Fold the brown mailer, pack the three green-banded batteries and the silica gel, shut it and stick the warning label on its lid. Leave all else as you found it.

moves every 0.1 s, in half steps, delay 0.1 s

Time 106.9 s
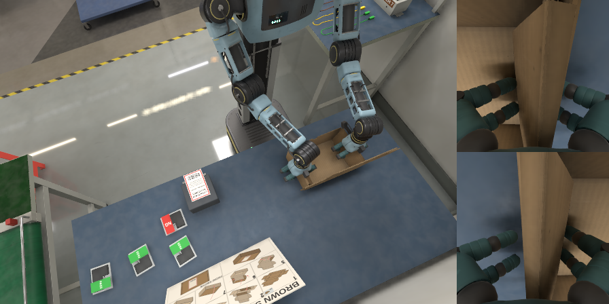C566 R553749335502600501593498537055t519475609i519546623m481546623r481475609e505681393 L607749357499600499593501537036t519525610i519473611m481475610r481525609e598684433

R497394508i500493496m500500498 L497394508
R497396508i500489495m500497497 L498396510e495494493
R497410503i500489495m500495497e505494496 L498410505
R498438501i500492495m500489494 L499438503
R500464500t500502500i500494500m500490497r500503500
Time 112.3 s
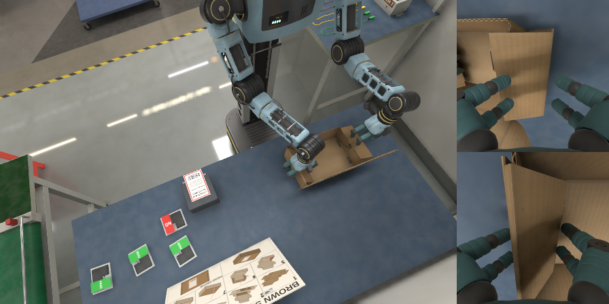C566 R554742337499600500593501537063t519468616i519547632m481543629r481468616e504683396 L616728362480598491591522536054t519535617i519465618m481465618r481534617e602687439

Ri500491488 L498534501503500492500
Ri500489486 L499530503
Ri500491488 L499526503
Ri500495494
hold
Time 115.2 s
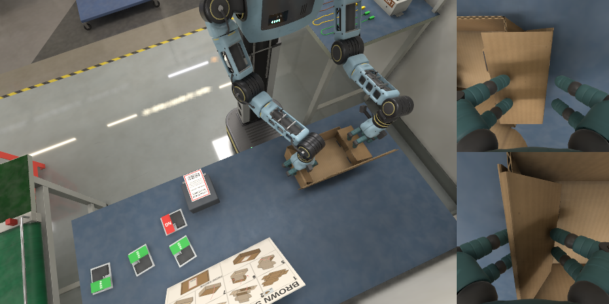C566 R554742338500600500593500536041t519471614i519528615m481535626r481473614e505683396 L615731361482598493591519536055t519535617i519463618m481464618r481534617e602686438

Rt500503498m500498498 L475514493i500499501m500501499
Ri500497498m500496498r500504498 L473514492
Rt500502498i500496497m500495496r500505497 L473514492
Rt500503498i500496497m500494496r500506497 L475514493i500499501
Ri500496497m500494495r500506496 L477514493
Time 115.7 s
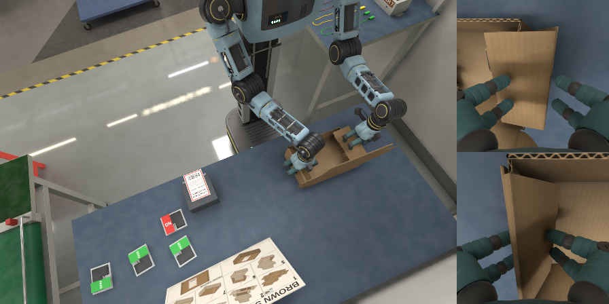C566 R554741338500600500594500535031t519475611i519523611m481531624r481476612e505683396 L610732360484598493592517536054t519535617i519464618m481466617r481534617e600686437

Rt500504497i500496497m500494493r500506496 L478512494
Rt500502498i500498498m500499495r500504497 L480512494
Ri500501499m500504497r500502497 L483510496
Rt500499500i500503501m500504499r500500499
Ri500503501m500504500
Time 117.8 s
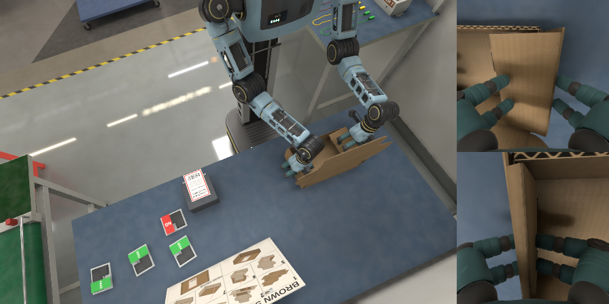C566 R551747337491600497594509534003t519489605i519508601m481510602r481490602e506681395 L606733358485599493592516536056t519535617i519463619m481466617r481535618e598686436

R502516504507496486500 Li500499500
R502514504507496482500 Li500500501r500499499
R502514504508496479500 Lt500501501i500501500
R503514503510498478500
R503512503510498478500 Li500501499
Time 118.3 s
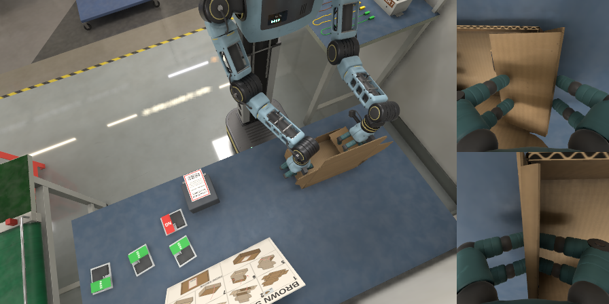C566 R551747337502600500594498534003t519490605i519509602m481510603r481491602e503683396 L606733358485599493592517536056t519535618i519463619m481466617r481535617e598686436

R503512503509498481500 Lt500499499i500502499
R503512503506496484500 Lt500499499
R503512503504496489500i500489494m500495496
R502512504503498492500 Li500502499
hold
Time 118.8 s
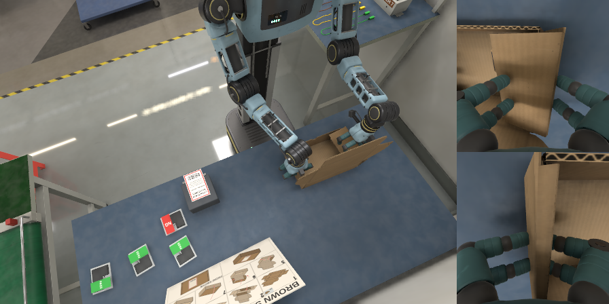C566 R552747337513599505593486534003t519491605i519510603m481511604r481491602e501685396 L606734358485599493592517536056t519535618i519464618m481466617r481535617e598686436

Li500503499r500501501
hold
hold
R502522504494496516500t500505497i500490494m500496496r500508497 Li500503499
R502534504489496531500t500502499i500494498m500500499r500505500 Li500503498r500499500
R502542504489496531500t500501500i500496500m500502501r500503502 Li500504498
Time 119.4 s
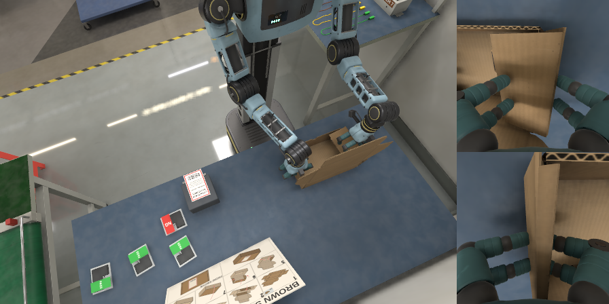C566 R551747337511599504593488534003t519491605i519510603m481511604r481492601e501685396 L606734358485599493592517536055t519535618i519464618m481466617r481536618e598686436

R502548504t500499501i500498502m500504502r500501503 Lr500499499
R503546503t500499501i500499502m500505503r500499504
R503532503t500498501i500500501m500505502
R502528506t500499501i500500501m500504502r500499502
R502528506t500499501i500501501m500503501
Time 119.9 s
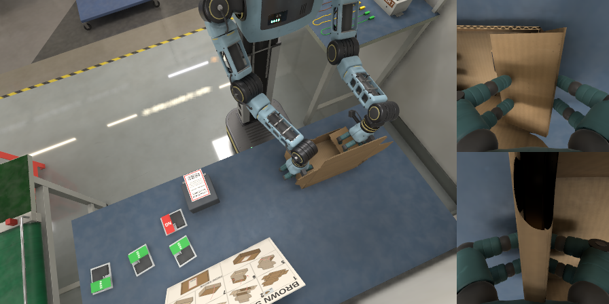C566 R551751337501600500594499535006t519488606i519511605m481517606r481489605e504682395 L606734358485599493592517536053t519535618i519466617m481466617r481535618e598686436

Rt500499501r500500501
Ri500501501m500502501r500500501 Li500501500
Rt500501500i500499501m500500501r500502501
hold
Rt500501501r500502501
hold
Rr500501500
hold
Li500500501
Rr500501500
Rt500499500i500501500m500501500r500499500
Rt500497500i500504500m500504500r500497500
Rt500495500i500505500r500495500
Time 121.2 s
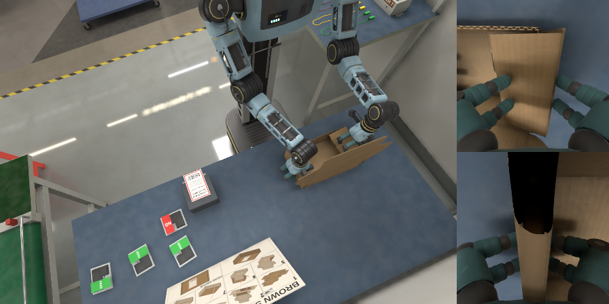C566 R551751337502600500594499535008t519487608i519512607m481519608r481487607e504682395 L606734358485599493592516536054t519535618i519465617m481466617r481535617e598686436

Rm500500499
Rt500496500i500504500m500497500r500496500
Ri500503501m500497501r500497501
Rt500498501i500503502
R498528505m500500502
Rm500501501r500499501 Li500500501
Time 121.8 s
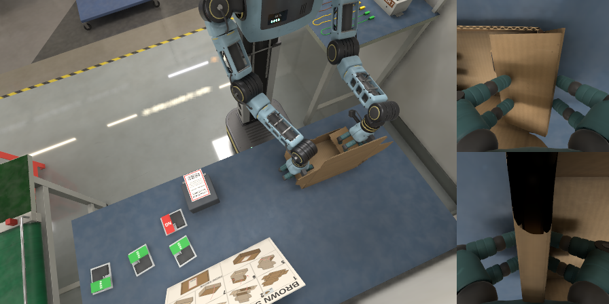C566 R552751337502600500594498535021t519481609i519518608m481519609r481482608e504682395 L606734358485599493592516536054t519535618i519465617m481466617r481535617e598686436

Rr500499501
hold
Ri500501500
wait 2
R498522505
R498514505
R498502505
R498492505
R499484503
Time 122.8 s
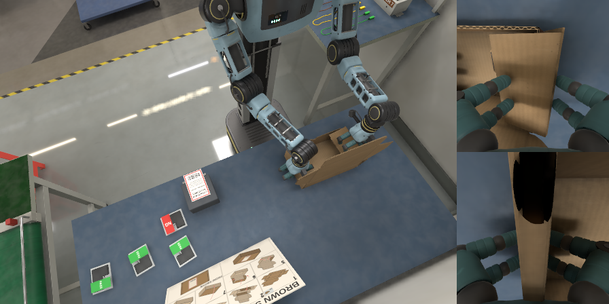C566 R551751337501600501594499535023t519481609i519520609m481520609r481481609e504683395 L606734358485599493592517536054t519535617i519465618m481466617r481535617e598686436

R499478503
hold
R499488503
hold
hold
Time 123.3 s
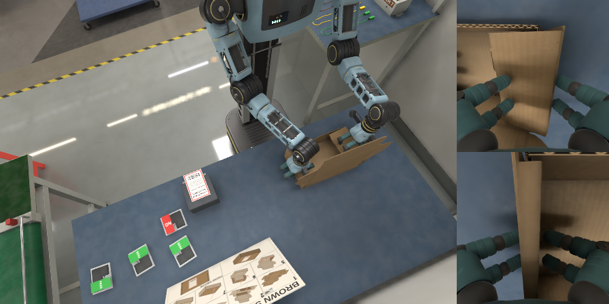C566 R551748337500600501594500535023t519481609i519520609m481520609r481481609e503684396 L606734358485599493592517536054t519535617i519465618m481466617r481535617e598686437

hold
hold
Li500501500
R499500503
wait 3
R499506503t500505500i500495500m500495500r500505500 L496498502495502509500t500498499i500504499m500503499r500497499
R499514503 L496492500492504521500t500494499i500509498m500509498r500491498
R499520503t500505500i500495500m500495500r500505500 L496488502487504534500t500491497i500514496m500514496r500486496
R499520503t500505500i500495500m500495500r500505500 L502486504483504542500
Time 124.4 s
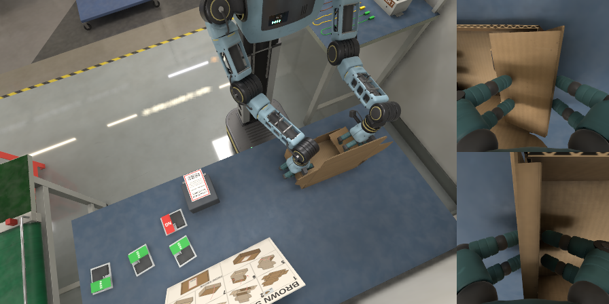C566 R551749337500600501594500535016t519484609i519517609m481517609r481484609e503684396 L606734358481598492591521535049t519533617i519468617m481468616r481532617e598686437

R499518503t500500499i500495500m500495500r500499500 L507488506481502546500i500506497m500506497r500493497
R499516503t500499500i500495500m500495500r500499500 L511492506481502547500t500505501i500492501m500491502r500508501
R500516504i500495500m500495500 L511498506481500547500t500506501i500490502r500512502
R499516503i500495500m500495500 L510504502482500545500r500512502
Ri500495500m500495500 L507508501484500538500r500508500
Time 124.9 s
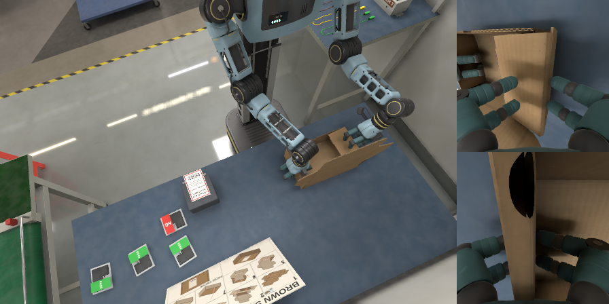C566 R551751337500600500593500536009t519485609i519510609m481510609r481485609e504683396 L606731358454587482581550530042t519530616i519472615m481472615r481530615e601687438

Ri500500499m500500499 L503510501488500532500m500498500r500501500
Rt500504497i500496496m500496496r500507496 Lr500500499
Rt500508495i500491492m500491492r500512492 L499504498r500499499
Rt500510493i500488490m500488490r500515490
Rr500513490
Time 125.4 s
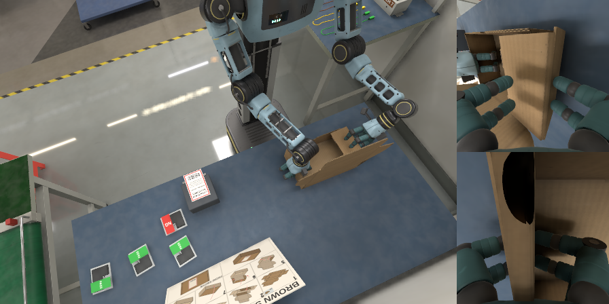C566 R551751337500600500593500535005t519486608i519507608m481507608r481486609e504683395 L607732359438574476570567525048t519532616i519468616m481468616r481532616e603686438

Rt500508494
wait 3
L499502498
L498502496r500501501
hold
Lt500501501
hold
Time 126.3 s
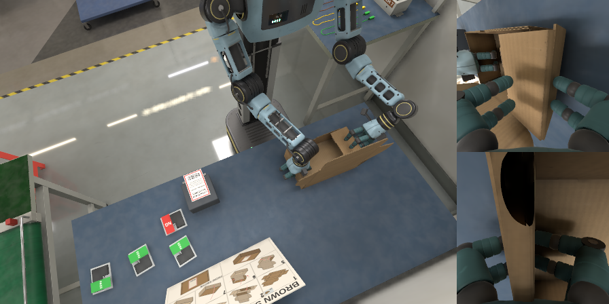C566 R551751337500600500594500535003t519487608i519506608m481506608r481487608e504683395 L607733358438574476570567525049t519533616i519468616m481468616r481533616e604686438

Lr500499500
hold
Lt500499499r500499499
L492500497500500496500
L482500493503500488500
L471500489507500477500
L465500485511500471500e468500492
L468502486514500463500
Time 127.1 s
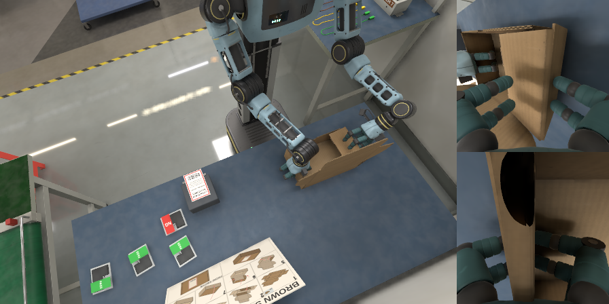C566 R551751337500600500594500535003t519487608i519506608m481506608r481487608e504683395 L605733358441577477573563526048t519532616i519468616m481468616r481532615e602686438

L473506488517500458500
L482510493518500455500
L490512498519500453500
L496514500517500453500
L501516502517498453500
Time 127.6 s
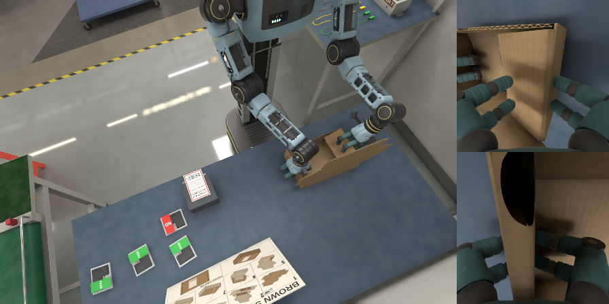C566 R551751337500600500594501535003t519487608i519506608m481506608r481487608e504683395 L602734356461591485585542531048t519532616i519468616m481468616r481532615e597686436

L507520506516498456500
L514524507514498461500
L516522506511500471500
L511514504507500482500
hold
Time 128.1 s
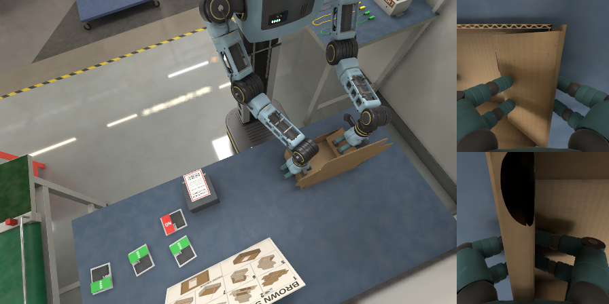C566 R551751337500600500594500535003t519487608i519506608m481506608r481487608e504683395 L603738357491599495593510535048t519532615i519468616m481468616r481532615e596685435

hold
hold
hold
hold
L497522497503500492500t500495496r500495496
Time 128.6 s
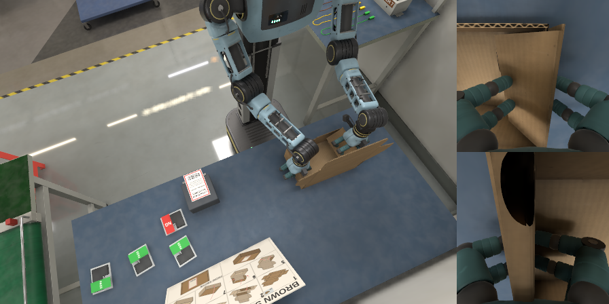C566 R551751337500600500594500535003t519487608i519506608m481506608r481487608e504683395 L604739358495600497593506535048t519532615i519467616m481468616r481532615e596685435

L493540494504500485500
L495550493508500479500t500496496
L500548496507500477500t500497497r500497497
L504536500506500480500t500499500r500499500
L507526501505500482500t500495498i500511496m500511496r500491496
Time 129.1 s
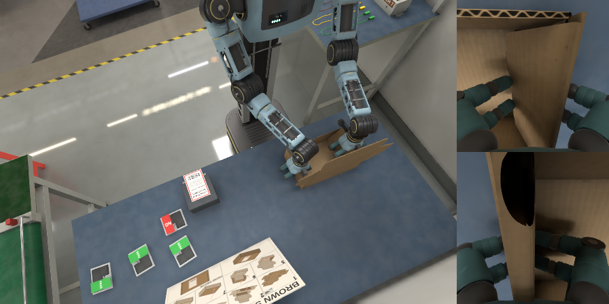C566 R551751337500600500593500535003t519487608i519506608m481506608r481487608e504683395 L604746357505600501593495535042t519526610i519468616m481468616r481527611e595683432

L507514501t500490496i500522491m500521491r500483492
L507508501502500495500t500490495i500520491m500520491
L503502501499500503500t500490493i500515489m500515489r500486490
L500498500496500511500t500487493i500511490m500511490r500484489
L497498499494500516500t500488494i500508494m500508494r500484491
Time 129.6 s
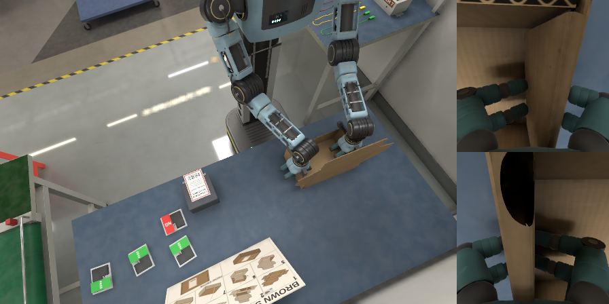C566 R551751337499600500594501535003t519487608i519506608m481506608r481487608e504683395 L606748358510599502593490535012t519516607i519488606m481488606r481515606e595682431

L495496498492502521500t500489494i500505498m500505498
L492496497491502524500t500490494i500504500m500505500r500486492
L489496496491502524500i500505498r500486490
L489496496491500524500t500491494i500507497m500507497
L489498496492500521500t500491493r500486489
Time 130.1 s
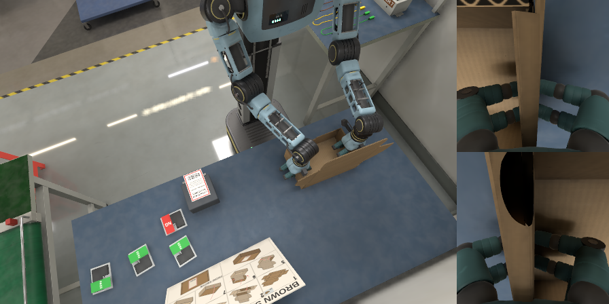C566 R551751337500600500594500535003t519487608i519506608m481506608r481487608e504683395 L607748358496600497594505535004t519510606i519490605m481490606r481510606e597684434

L489496496494500516500
L489496496496502511500
hold
Li500508495m500508495r500486488
hold
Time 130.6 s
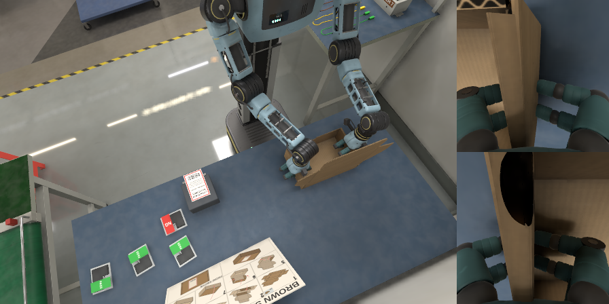C566 R551751337500600500594500535003t519487608i519506608m481506608r481487608e504683395 L606748358487599494593514535004t519509606i519490606m481490606r481509605e598685436

hold
L491510495506500484500t500493494i500504498m500504498r500489490
L492520497511500471500t500495496i500500501m500500501r500492493
L491526495511500469500t500496497i500498503m500498503r500494495
L489528496508500479500t500499500i500501498m500501498r500497499
L487530495t500501502i500501498m500501498r500499502
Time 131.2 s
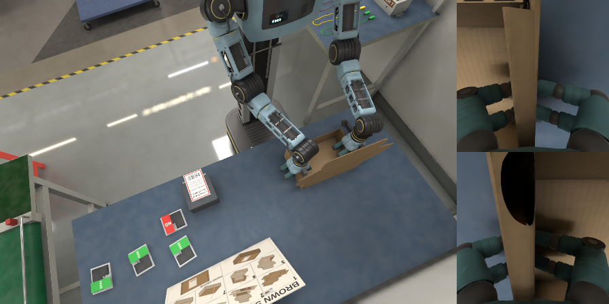C566 R551751337500600500594501535003t519487608i519506608m481506608r481486608e504683395 L607750358499600498594502535005t519509605i519488608m481488608r481509603e598684434

L487530495i500500498m500500498r500500503
L488526497i500499500m500499500r500500503
L488524498t500500501i500498501
L488524498m500498501r500499501
hold
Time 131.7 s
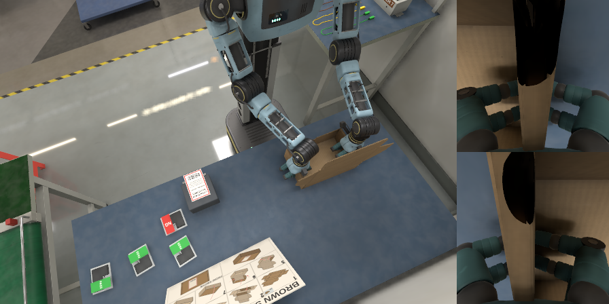C566 R551751337499600500594501535003t519487608i519506608m481506608r481486608e504682395 L607751358501600498594500535008t519511607i519488606m481488606r481511606e597683432

Lr500499500
hold
L491524500i500499500
hold
Lr500499500
hold
Rt500510493i500487489m500487489r500515488
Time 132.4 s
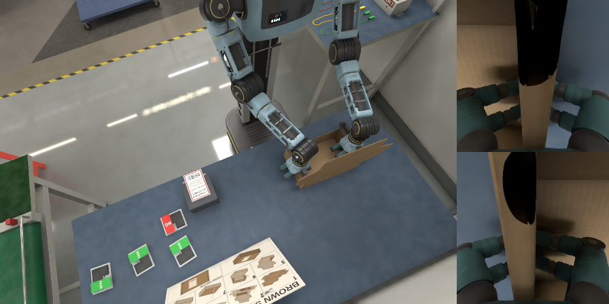C566 R551751337500600500594501535003t519487608i519506608m481506608r481486608e504682395 L606751357500600498594500535010t519512608i519486607m481486607r481512607e597683432

Rt500513489i500483483m500483483r500519482 Lt500499500
Ri500483482m500483482r500520481 Lt500501500i500499500m500499500r500501500
Ri500483482 Lt500503500i500497500m500497500r500503500
Lt500505500i500496500m500496500r500505500
Li500498500m500497500
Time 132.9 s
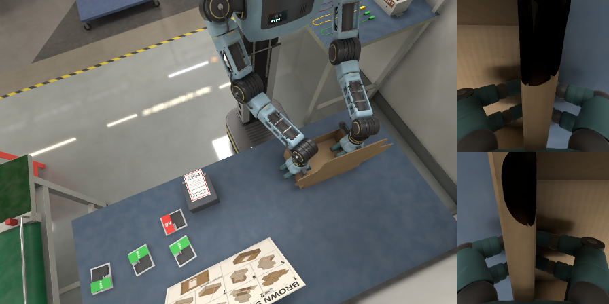C566 R551751337500600500594500535002t519487608i519506608m481505608r481487608e504682395 L606751357500600498594501535014t519514608i519484607m481485607r481514607e597683432

Lt500504500i500499500r500503500
Lt500503501i500499501m500499501r500503501
Li500498501m500498501
Li500498502m500498502
Lr500501501
Lr500501501
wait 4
L494518502
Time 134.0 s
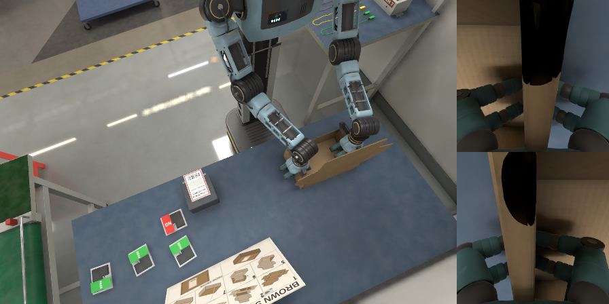C566 R551751337500600500594500535002t519487608i519506608m481505608r481487608e504683395 L606751357500600498594501535022t519519609i519481609m481481609r481519609e597683432

L494510502
L494498502
L494488501
L496480500
L497476499
L500480500
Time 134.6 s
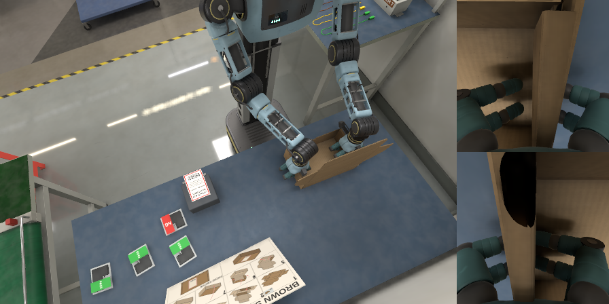C566 R551751337500600500594500535002t519487608i519506608m481505608r481487608e504683395 L605749357501600499594500535022t519519609i519481609m481481609r481519609e597684433

hold
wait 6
L502502499
hold
hold
hold
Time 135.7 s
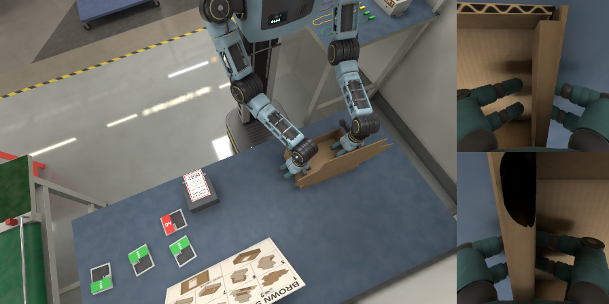C566 R551751337500600500594500535002t519487608i519506608m481505608r481487608e504683395 L606747357501600499594499535022t519519609i519481609m481481609r481519609e597684433

Rt500510492i500486487m500486487r500516487 Lt500506501i500494501m500494501r500506501
Rt500504497i500495496m500495496r500506496
R498512501t500499500i500501500m500501500r500499500 L500500500m500495500
R498510501t500497500i500503500m500503500r500497500 L500498500i500498500r500502500
R498506501t500495500i500505500m500505500r500495500 L500494500
R498502501t500488502i500519500m500520500r500488501 L500488500
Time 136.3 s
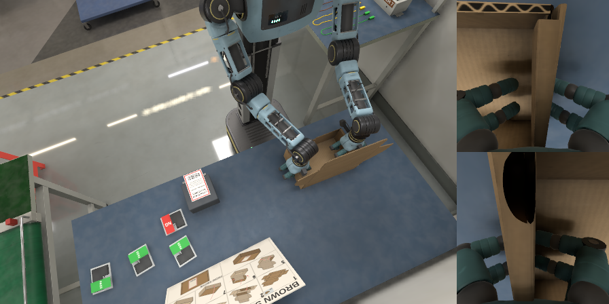C566 R551751337500600500594500535007t519485608i519508608m481507608r481484609e504683395 L606747357501600499594499535034t519525610i519475610m481475610r481525610e597684433

R498492501t500489502i500518501m500518501r500489502 L500480500
R496480502t500495501i500513501m500513501r500494501 L499474503
R499460503i500505501r500499500 L499466503
R499438503m500501500 L497456503
R500416504 L497444503e492498497
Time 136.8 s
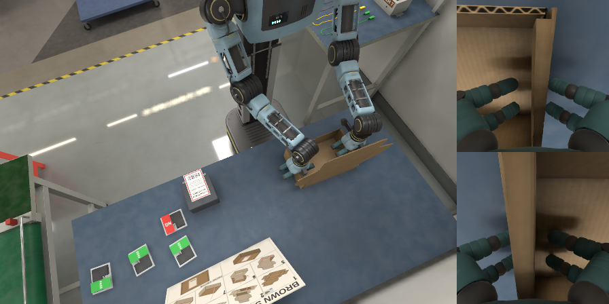C566 R551750337500600500594500535034t519474610i519525609m481525609r481474610e503684396 L606744357501600499594499535034t519525610i519475610m481475609r481525610e597684434

R499402503 L497432503
R499402503 L499424503
R498410501 L499424503
R498436501 L499444503
L499466503
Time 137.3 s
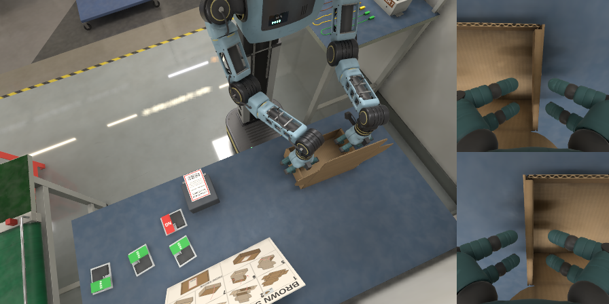C566 R551732337500600500594500535034t519475610i519525610m481525609r481475610e502684396 L605731357501600499594499535034t519525610i519475610m481475609r481525610e596684434

hold
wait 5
L500500504
L500498504
hold
hold
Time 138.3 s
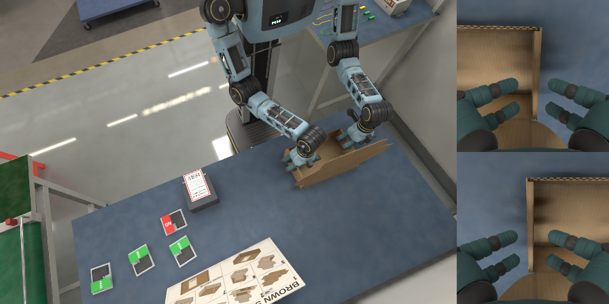C566 R551728337500600501594500535034t519475610i519525610m481525609r481475610e502683395 L605727358501600499594499535034t519525610i519475610m481475609r481525610e596684433

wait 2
Lt500505507i500495507m500495507r500505507
Lt500517516i500482517m500482517r500518517
Lt500530520i500468521m500468521r500532521
Lt500533514i500468515m500469516r500532515
Lt500521506i500474506m500475506r500526506
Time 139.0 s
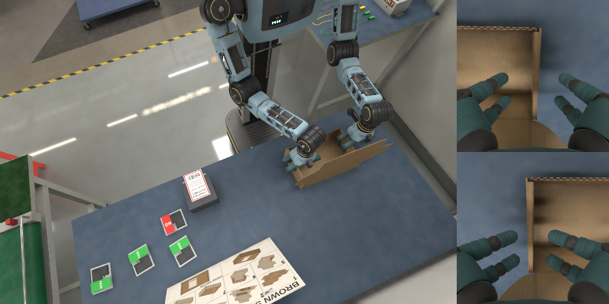C566 R551728337500600501594500535034t519475610i519525610m481525609r481475610e502683395 L605727358501600499594499535079t519548629i519453629m481453628r481547628e596684433

Lt500512501
hold
hold
Rm500500501 Lm500499500
Rt500495506i500505506m500505507r500495506
Rt500483516i500517517m500518517r500483517
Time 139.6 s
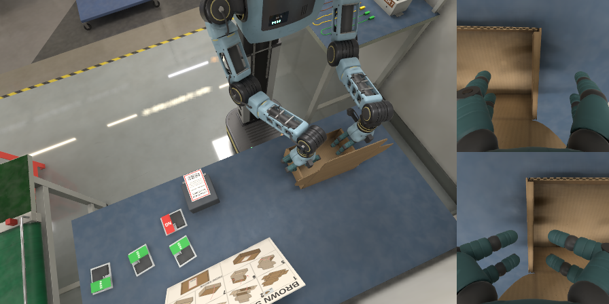C566 R551728337500600501594500535034t519475610i519526610m481525610r481474610e502683395 L605727358501600499594499535112t519566632i519434631m481434631r481566631e596684433

Rt500470520i500531520m500532520r500468520
Rt500467514i500531515m500531515r500469515
Rt500479506i500526506m500526506r500474506
Rt500488500
Rt500495500i500507500
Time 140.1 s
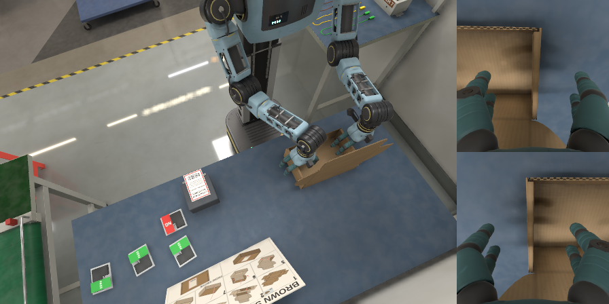C566 R551728337500600501594500535104t519439631i519559631m481559631r481441631e502683395 L605727358501600499594499535112t519566632i519434631m481434631r481566631e596684433

Rm500502500r500498500
R494498502t500505500i500494500m500494500r500506500 L501498506
R475494498t500510503i500485504m500486504r500514504 L504492524497502499500
R447490493500498500500t500504500i500495500m500495500r500504500e474512505 L511484550493504499500
R407482486500496500500t500509502i500485503m500485503r500515503 L520474585489508496500
R371476480500494500500t500520502i500469501m500468501r500532501 L527464617485510496500
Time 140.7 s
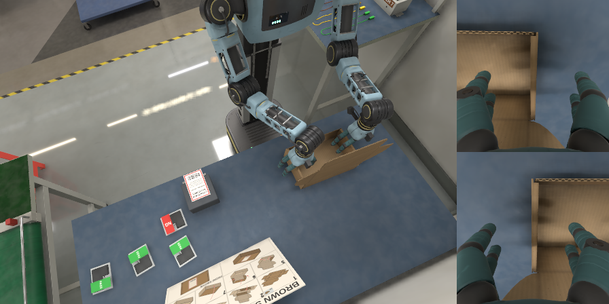C566 R548727337500600501593500536100t519441633i519557633m481557633r481442633e500684395 L606726360502600498594499534112t519566632i519434631m481434631r481566631e596686436

R345470476500492500500t500502500i500496500m500496500r500504500 L534458642484512494500
R331468473498492501500t500492498i500513497m500513497r500487497 L537452656482514495500
R330468471499492503500t500487497 L538452662482514495500e511538650
R338468474499492503500r500487497 L541450663482514495500e506524654
R366472478501494502500 L539452660482514493500e501510652
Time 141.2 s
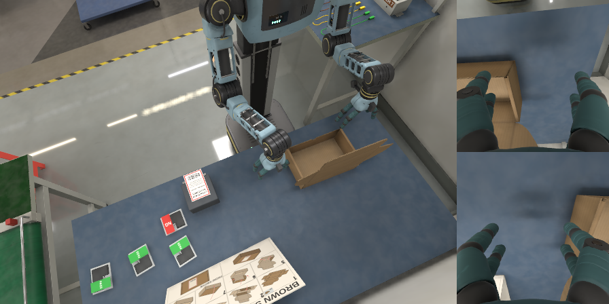C566 R524723333500600500592500539091t519444633i519551633m481551633r481448633e483688396 L612720381504599487596500528112t519566632i519434631m481434631r481566631e599697461

R399478483 L537454650484512494500e498498645
R437486490501496502500 L530462624489510494500e494492621
L524470594491508495500
L514482557
hold
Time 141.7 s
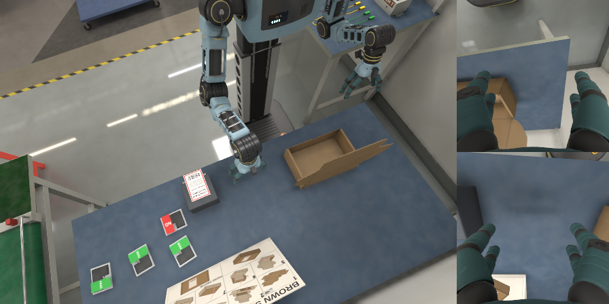C566 R502718329500600501590500543103t519440631i519560631m481560631r481440631e473687395 L619711411506597475598499520112t519566632i519434631m481434631r481566631e598697487

L503496512
hold
hold
hold
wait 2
L501500502 B506496500
